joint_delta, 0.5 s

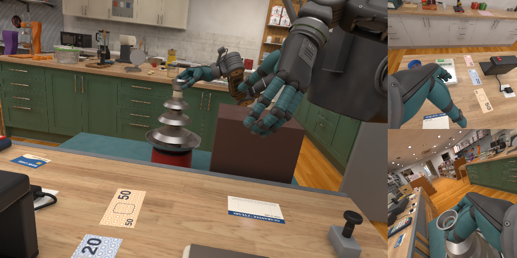R joints 33 40 -35 128 1 -90 124, 583 -200 368, 73 39 -56, 48 -88 0, 26, tips 14 18 124, 15 72 125, 6 45 63, -10 43 57. L joints 102 70 -86 114 -110 90 -45, 561 343 435, 46 -40 -80, -20 -92 34, 96, tips 15 12 123, 21 -106 124, 4 -106 125, -13 -107 122. Torso joints 374. Base. Camera 762 745 523, -25 -91 -32, -97 22 12

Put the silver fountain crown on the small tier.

R486505502502492520510484t501508499i501493499m500499503r500500502 B500500500
